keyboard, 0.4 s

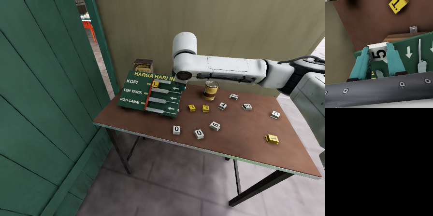R 100 335 522, 13 88 45, -32 47 -82, 31. Base. Head -49 43. Camera 477, 0 68 73, 100 0 0

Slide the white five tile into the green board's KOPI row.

> a24 f5 w3 i1 q4 l2 x10
